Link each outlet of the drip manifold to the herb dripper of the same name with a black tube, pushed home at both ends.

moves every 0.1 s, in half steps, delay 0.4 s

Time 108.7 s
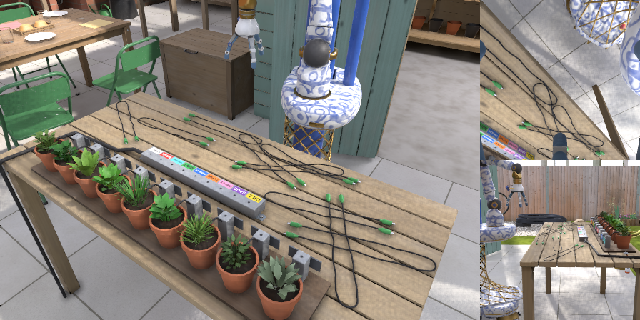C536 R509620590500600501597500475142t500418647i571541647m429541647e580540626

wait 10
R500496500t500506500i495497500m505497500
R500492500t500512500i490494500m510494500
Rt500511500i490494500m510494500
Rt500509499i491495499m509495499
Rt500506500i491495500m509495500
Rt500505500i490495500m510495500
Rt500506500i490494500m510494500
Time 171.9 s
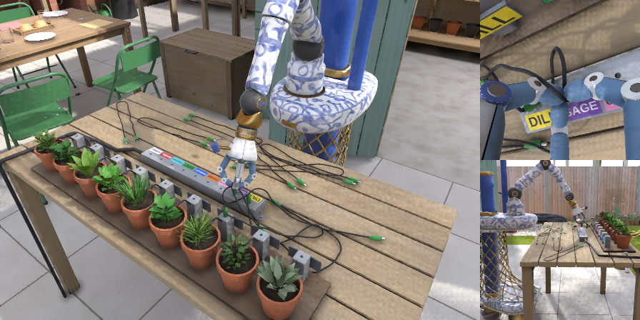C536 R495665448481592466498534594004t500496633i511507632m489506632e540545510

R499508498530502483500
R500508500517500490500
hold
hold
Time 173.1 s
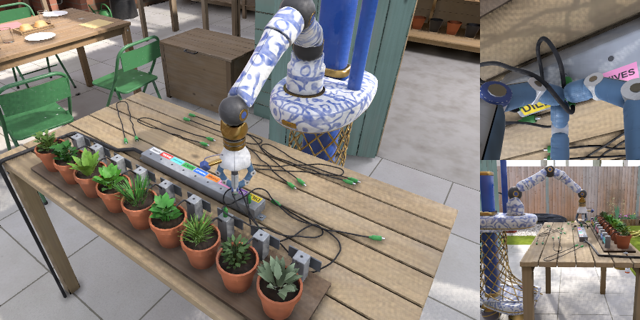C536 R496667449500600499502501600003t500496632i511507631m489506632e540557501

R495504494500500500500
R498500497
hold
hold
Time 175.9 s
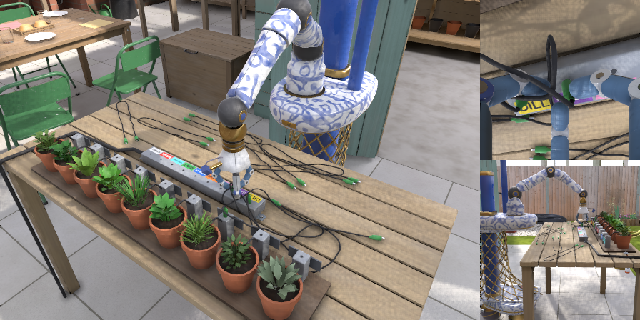C536 R495667447500600500487500599019t500482633i516509633m486508632e538558501

Rt500505500i501501500
Rt500505500m499500500
Rt500505500
Rt500505500
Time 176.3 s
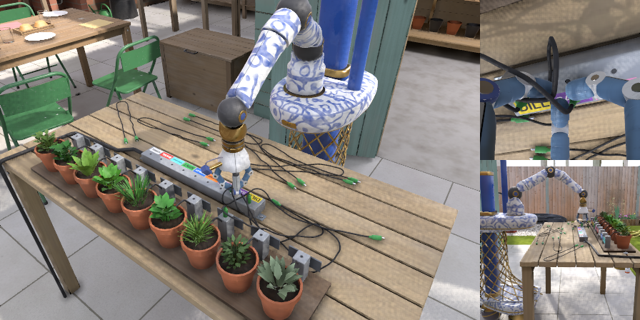C536 R495667447500600500487500599011t500487633i513508633m489506633e538558501

Rt500506500
Rt500506500
Rt500502498i497498498m503498498
Rt500503496i493496496m507496496
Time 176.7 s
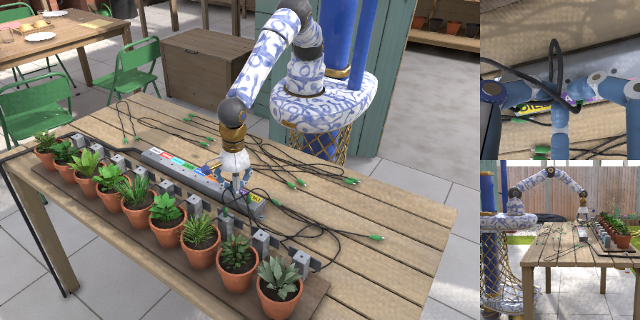C536 R495667447500600500487500599008t500494633i514508633m489506633e538558501

Rt500505495i490494494m510494494
Rt500506496i491495495m510494494
Rt500506496
hold
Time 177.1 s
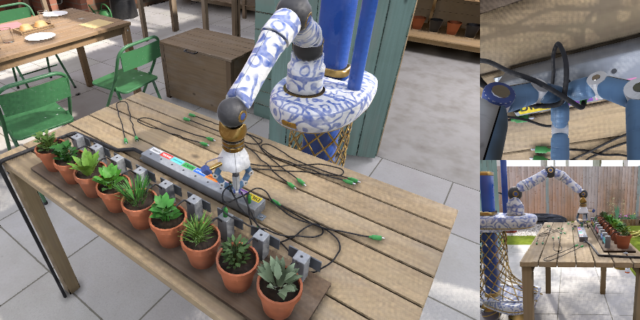C536 R495667447500600500487500599004t500498633i512507632m489506632e538558501

R500498500
R500492500
R500484500
R500476500
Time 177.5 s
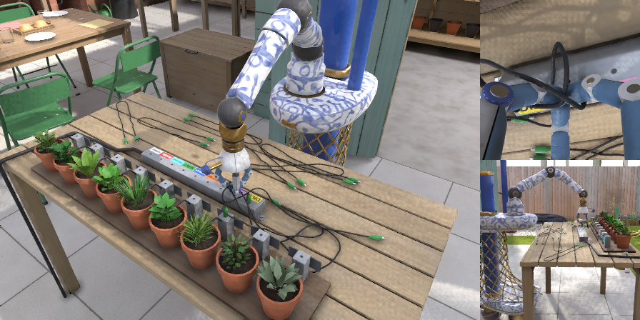C536 R495667447500600500487500599000t500498632i509506631m492505632e538558501

R502468499
R506458495
R514450492
R521440488
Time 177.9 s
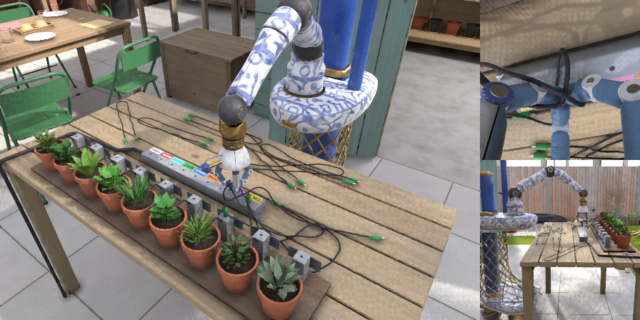C536 R495664447500600500487500599000t500498632i509506631m492505632e538557502

R527436486
R534434486
R540434484
R546438482
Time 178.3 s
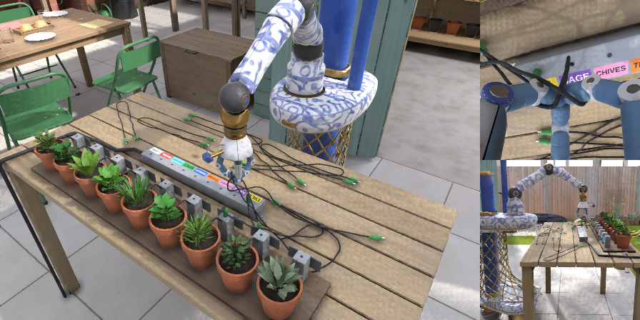C536 R498653445500600499487501599000t500498632i509506631m492505632e541552504

R546446482
R547458486
R537470490
R519484496
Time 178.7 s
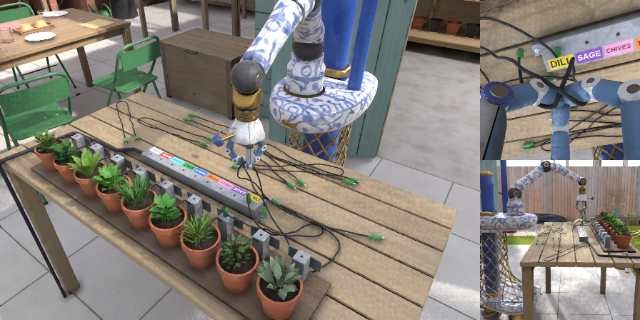C536 R506639441500600499487501599000t500498632i508506631m492505632e547547507

hold
hold
hold
hold
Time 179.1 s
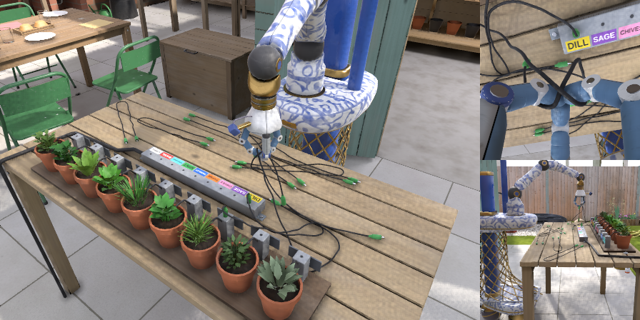C536 R514632439500600500487500599000t500498632i508506631m492505632e551544508

hold
hold
hold
hold
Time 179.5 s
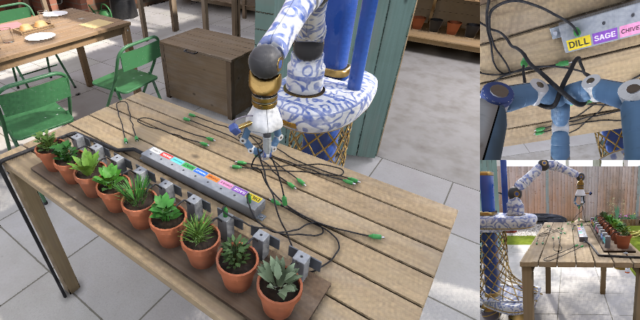C536 R514632439500600500487500599000t500498632i508506631m492505632e551544508

hold
hold
hold
hold
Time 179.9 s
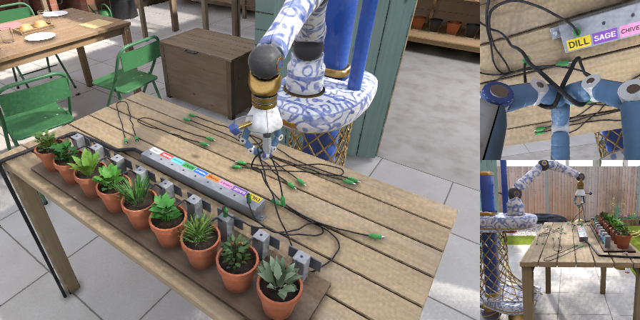C536 R514632439500600500487500599000t500498632i508506631m492505632e551544508

hold
hold
hold
hold
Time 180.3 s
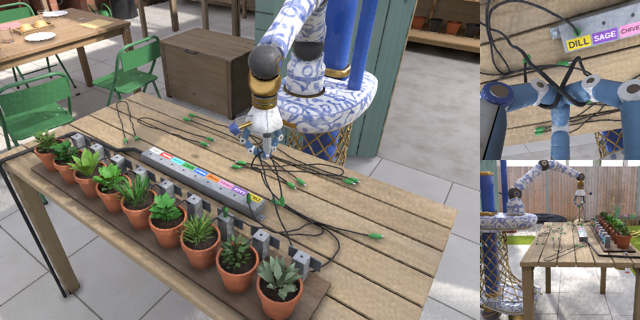C536 R514632439500600500487500599000t500498632i508506631m492505632e551544508

hold
hold
hold
hold
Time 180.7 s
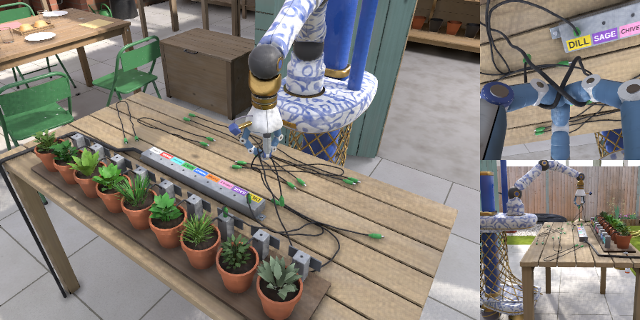C536 R514632439500600500487500599000t500498632i508506631m492505632e551544508

hold
hold
hold
hold
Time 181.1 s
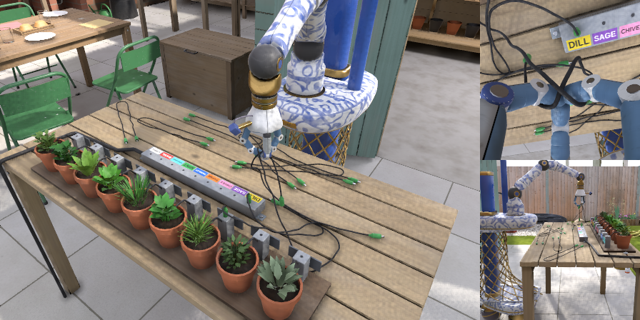C536 R514632439500600500487500599000t500498632i508506631m492505632e551544508

hold
hold
R517500500
R540502501
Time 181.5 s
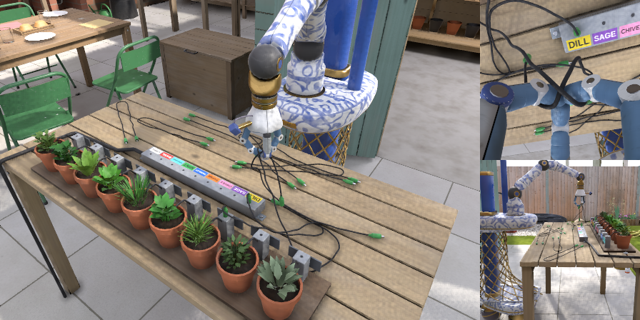C536 R514632439500600500487500599000t500498632i508506631m492505632e551544508

R570502501
R590504502t500506496
R600502502
R604502501
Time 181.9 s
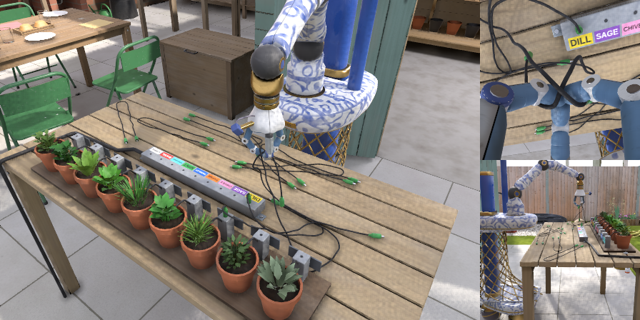C536 R518632439500600500487500599000t500498632i508506631m492505632e553543509

R603502500
R602500498502498499500
R603496495
R604496494
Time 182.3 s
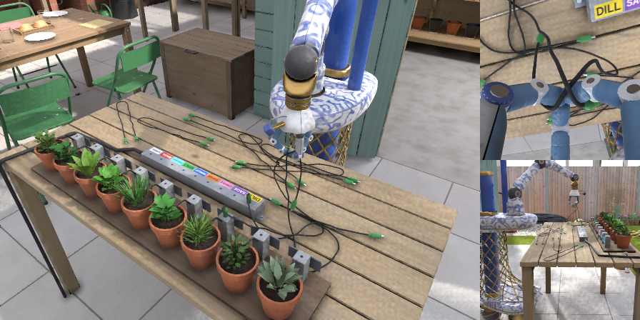C536 R539633439500600499487501599000t500498632i508506631m492505632e563539512

R604500494
R601504494
R601512494e554516496
R599522493e570526494
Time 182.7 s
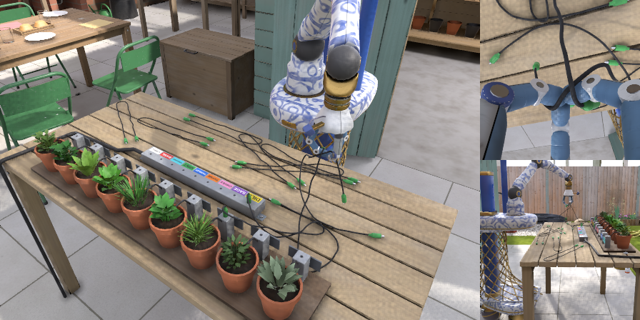C536 R562633438500600500486500599000t500498632i508506631m492505632e573539513

R599536493e579538493
R593552495e580546492
R571566503e570546494
R547576513e558540498
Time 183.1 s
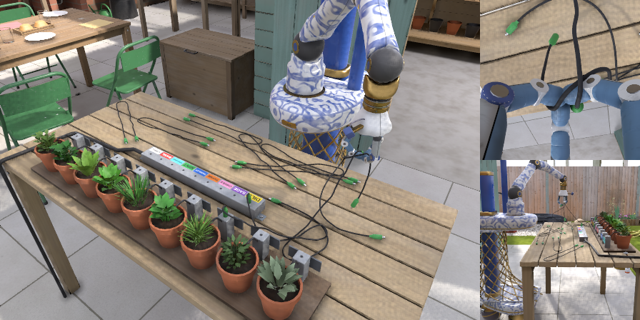C536 R584635436500600500486500599000t500498632i508506631m492505632e585542512

R507578530e540524504
R468574545
R442568554
R429562556
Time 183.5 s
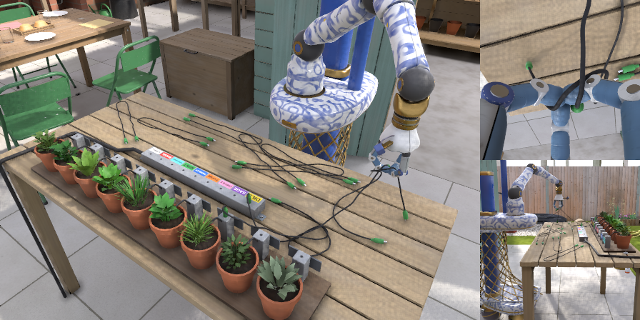C536 R600650436500600500486500599000t500498632i508506631m492505632e600552511

R434554552
R445546544
R463534531
R478522518
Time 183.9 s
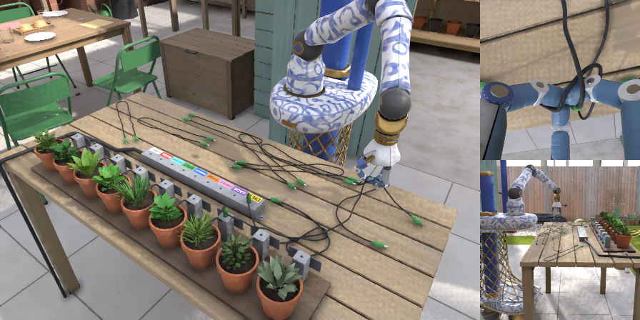C536 R589665447500600500486500599000t500498632i508506631m492505632e600551511

R492518506
R499520496
R504520485
R508518480500502500500
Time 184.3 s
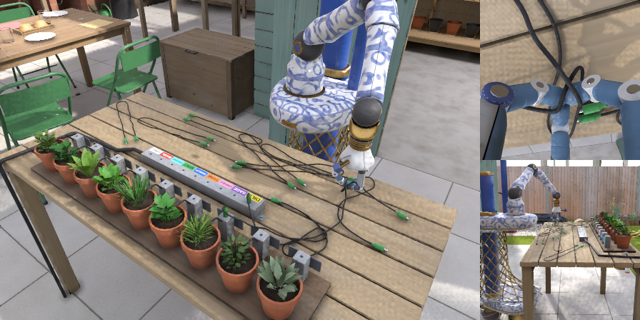C536 R581673455500600500486500599000t500498632i508506631m492505632e596551510

R508516480
R507512483
R505506489
hold
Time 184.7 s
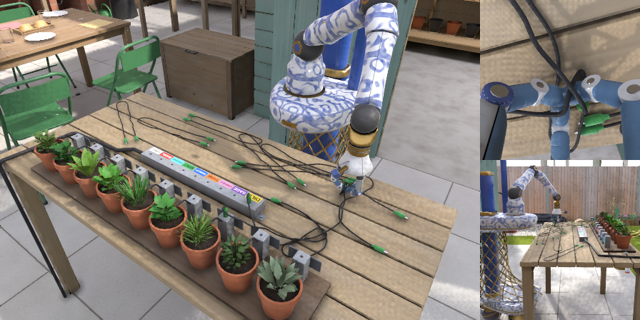C536 R581677453500600500486500599000t500498632i508506631m492505632e596554508

hold
hold
hold
hold
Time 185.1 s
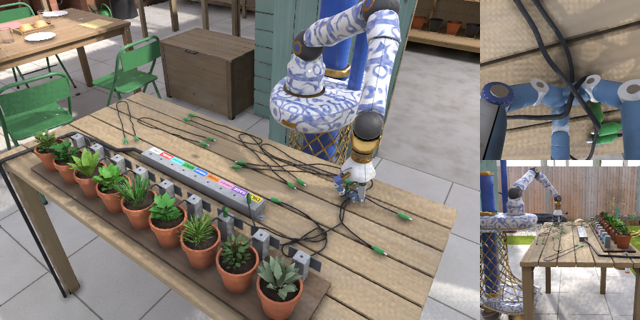C536 R582679450500600500487500599000t500498632i508506631m492505632e597557505

hold
hold
hold
hold
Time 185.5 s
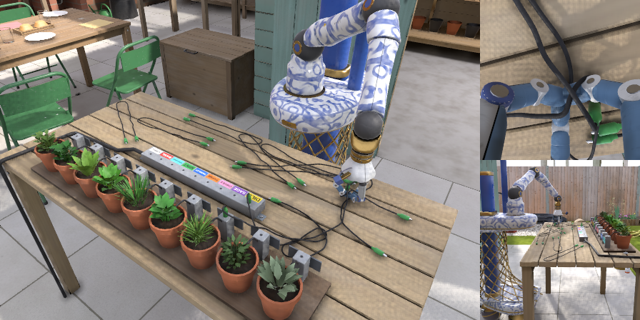C536 R582679450500600500487500599000t500498632i508506631m492505632e597557505

hold
hold
hold
hold
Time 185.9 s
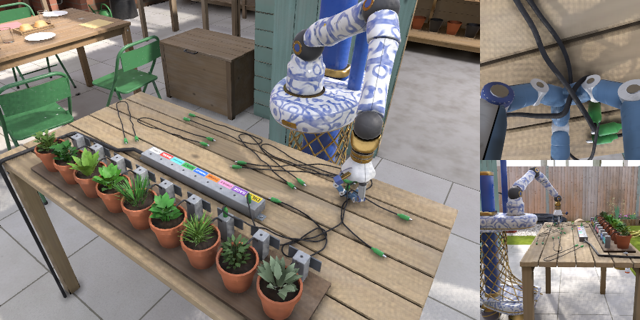C536 R582679450500600500487500599000t500498632i508506631m492505632e597557505

hold
hold
hold
hold
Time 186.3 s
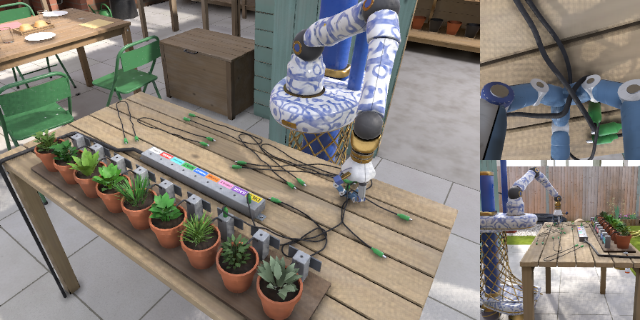C536 R582679450500600500487500599000t500498632i508506631m492505632e597557505

hold
hold
hold
Rt500503498i496496498m507496496
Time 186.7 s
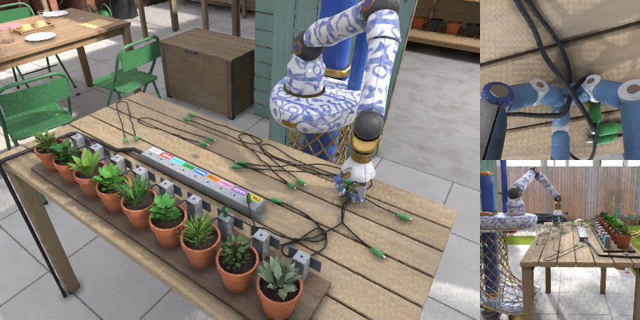C536 R582679450500600500487500599000t500498632i508506631m492505632e597557505

Rt500488508i507503507m494503506
Rt500466514i524512514m477513513
Rt500460513i530517514m469517513
Rt500469507
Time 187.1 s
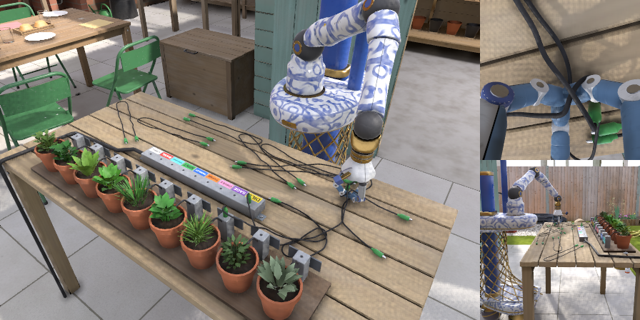C536 R582679450500600500487500599000t500498632i508506631m492505632e597557505

hold
Rt500494500i507504501m494504500
Rt500494500i496498498m505497498
Rt500506499i469482479m533481479
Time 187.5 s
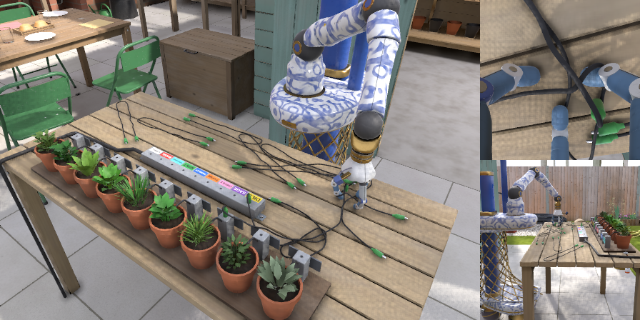C536 R582679450500600500487500599063t500460646i534520646m465520646e597557505

Rt500499500i503502501m499501501
Rt500499500
Rt500497500i520512509m480512509
hold
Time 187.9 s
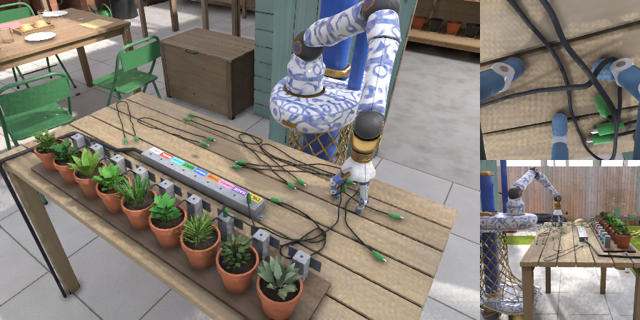C536 R582679450500600500487500599070t500453647i535520645m464520645e597557505

Ri505503501m496502500
Ri504502501
Ri504502501m498501500
Ri504502501m499500500
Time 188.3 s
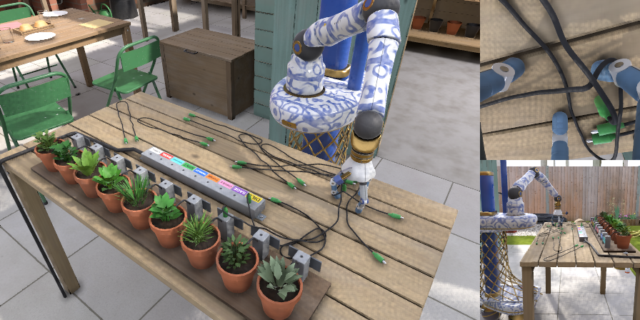C536 R582679450500600500487500599072t500454647i537522646m462522647e597557505

Ri504502501
Ri505502500m501500500
R498500501
hold
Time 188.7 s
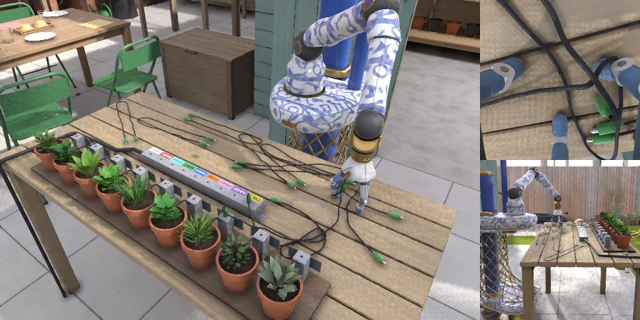C536 R582679450500600500487500599075t500454647i538522646m460523647e597557505

R500498500
hold
R500496500i499500500
Ri497499500
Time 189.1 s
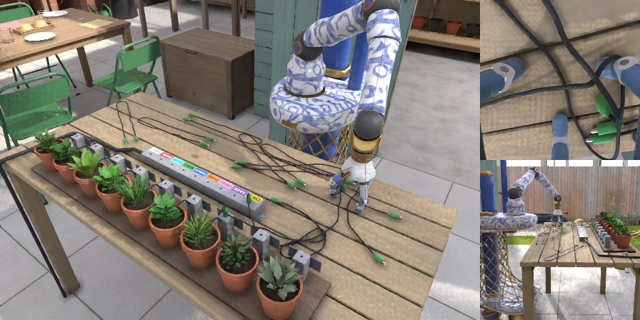C536 R582679450500600500487500599077t500454647i541524646m460523647e597557505

R500496500
hold
hold
hold
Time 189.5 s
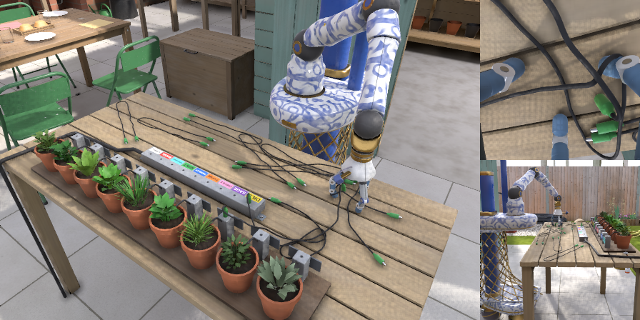C536 R582678450500600500487500599078t500454647i542524646m460523647e597557506

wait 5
R500498500t500495500i504502500m495502500
R500496500t500489500i509505500m491505500
R498492501t500489500i510505500m490506500
R498490501i507504500m493504500
R496488501t500497500
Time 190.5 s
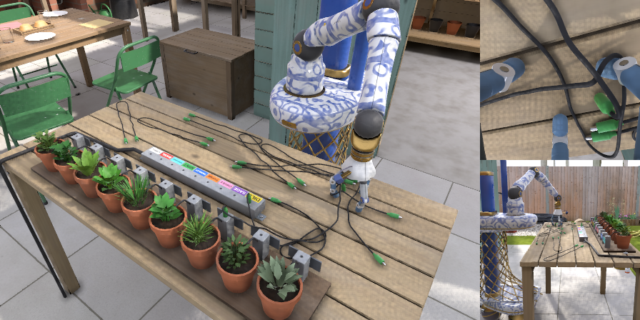C536 R582678450500600500487500599076t500454647i540523646m460523647e597557506

R494486502
R494482502
R495478503
R495474503
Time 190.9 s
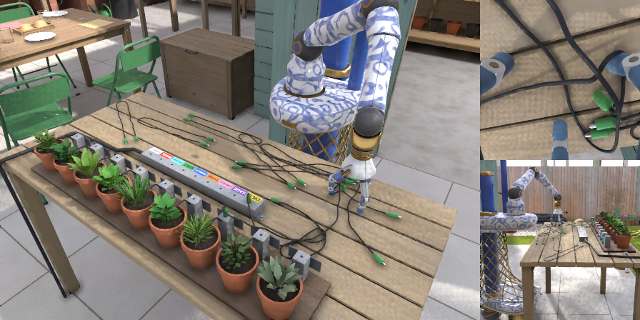C536 R582676450500600500487500599098t500443647i549528647m451529647e597555507

R492470503
R492466503
R494464502
R494466502
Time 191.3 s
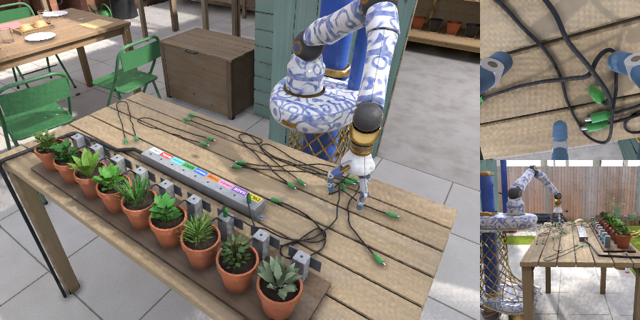C536 R581673450500600500487500599100t500442647i550529647m450529647e596553508

R494470502
R497482502
hold
hold
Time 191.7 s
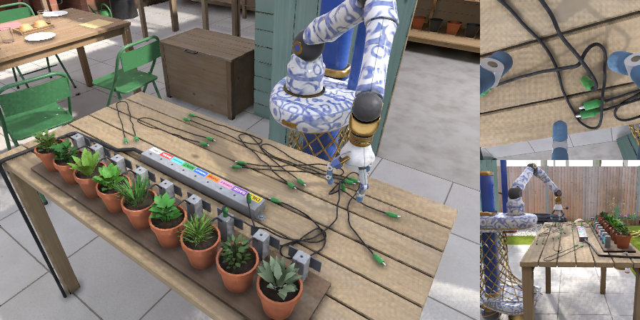C536 R580665451500600500487500599100t500442647i550529647m450529647e595549511

hold
R497502502t500507500i495497500m505497500
R492504506500502500500t500513500i490494500m509495500
R490504507500504500500t500512500i490494500m510494500
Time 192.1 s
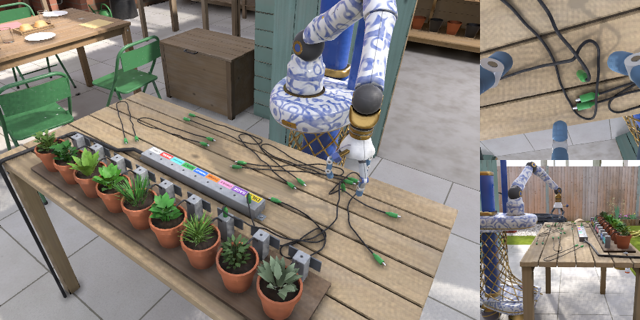C536 R579661451500600500487500599100t500442647i550529647m450529647e595546513

R490502507500506500500i490494497m510494497
R490502507t500508494i490494491m510494492
R489504505500504500500t500510490i489494488m510494489
R489504505500504500500t500512487i489494489m511494489
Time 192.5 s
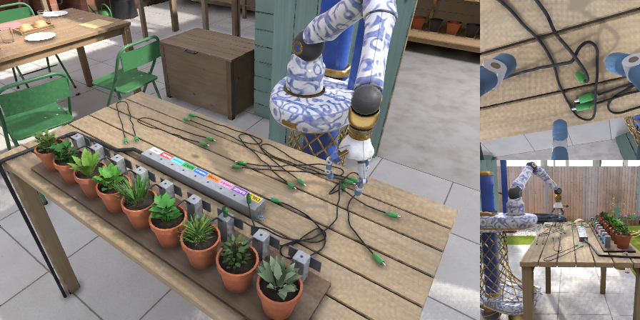C536 R578662452500600500488500599085t500451647i544525647m456526647e594546513

R490504507500504500500t500511491i490494494m510494493
R490502507500504500500i490495497m510495496
R489504508500504500500t500504499i495497499m506497499
R489504508500504500500t500503500i495497500m505497500
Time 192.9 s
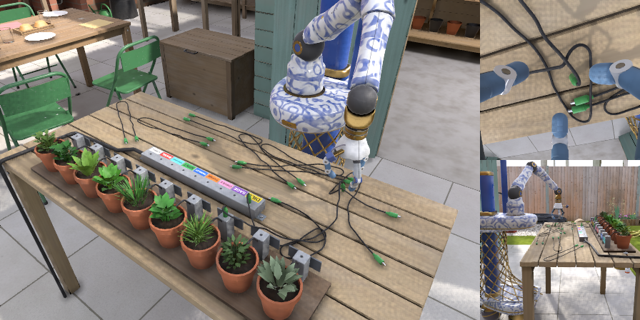C536 R576663453500600500492500600056t500463639i530517637m469518638e594546513

R492502506500504500500t500504500i496498500m504497500
R495500503t500506500i497498500
Rt500504499i497498498m504498498
Rt500512493i485491489m515492489
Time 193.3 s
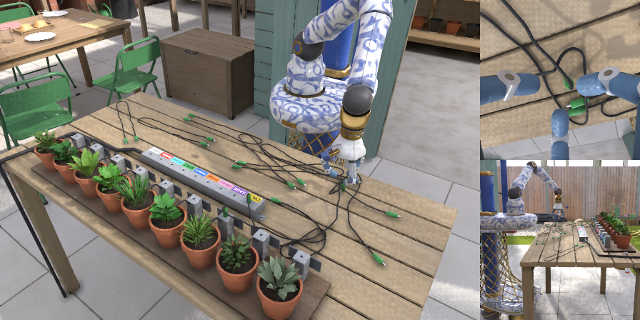C536 R573664455500600500495500600035t500472633i521512633m479512633e593546513

R500500500t500503500i499500500m500500501
Rt500506497i491495495m508495495
Rt500496503i507504505m493504505
Rt500497502
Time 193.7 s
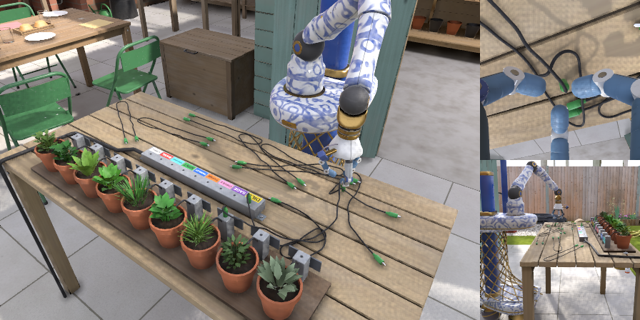C536 R572664456500600500496500600024t500478632i517510632m484509632e592545513

Rm493504504
Ri504502502
hold
hold
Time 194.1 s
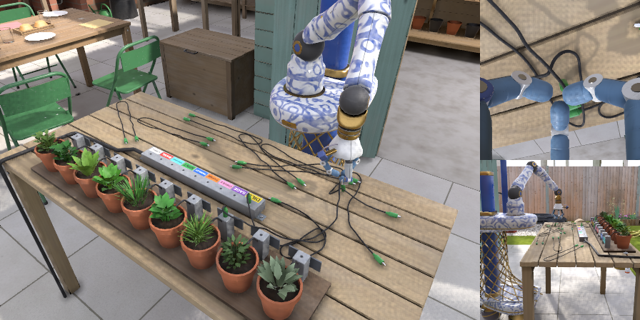C536 R573664456500600500496500600014t500482631i512507630m488507630e592545513

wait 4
R502502503
R506504505
R511508509
R513514511
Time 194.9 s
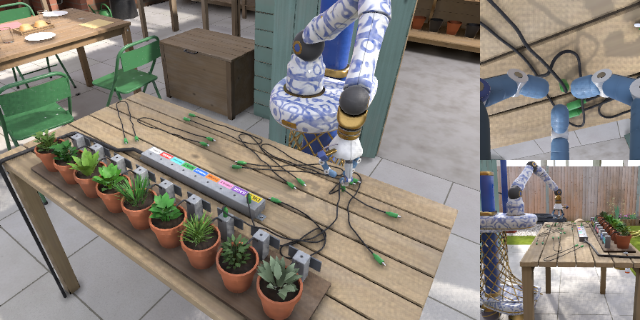C536 R573664456500600500496500600024t500480633i517510632m483510632e592545513

R510518510
R507520507
R506524505
R503524505
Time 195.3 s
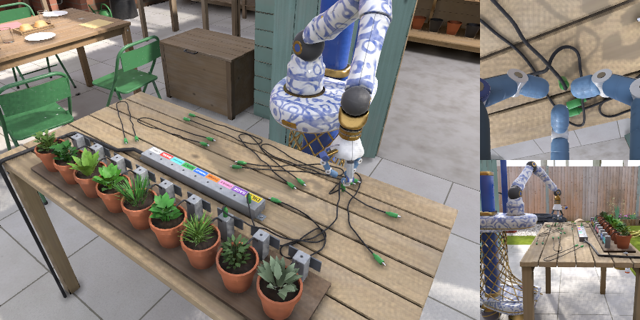C536 R574666457500600500496500600024t500480633i517510632m483510632e593546513

R501518502
R500510500
hold
hold
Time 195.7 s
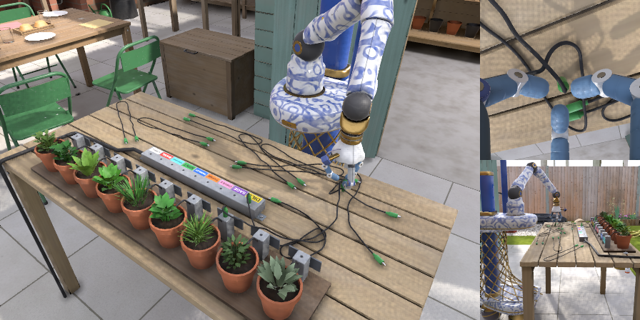C536 R576671458500600500496500600024t500480633i517510632m483510632e594547512

hold
Rt500506500i496498500m504498500
hold
Rt500505500i496498500m504498500
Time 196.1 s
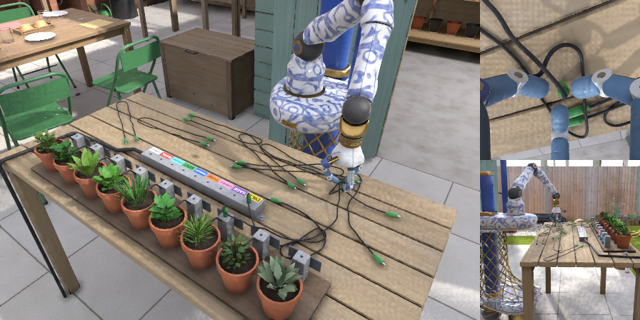C536 R576673458500600500496500600024t500480633i517510632m483510632e594549511

Rt500504500i496497500m504497500
Rt500504500i496497500m504497500
Rt500504500i496497500m504497500
Rt500504500i495498500m504498500
Rt500505500i495498500m500501500
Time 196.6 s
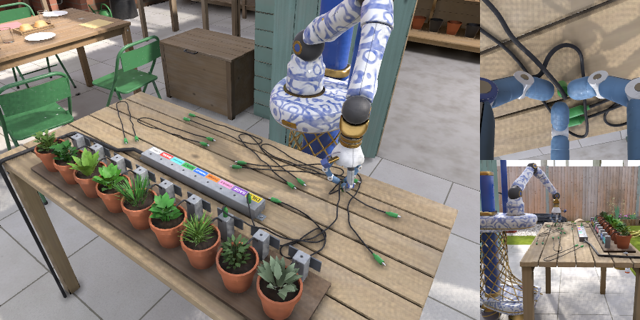C536 R576672459500600500496500600014t500486633i513508633m487508632e594549511

Rt500505500i495498500m500501500
Rt500505500i499500499
Rt500501499i498499498m502499499
Rt500503497i495496496m505497497
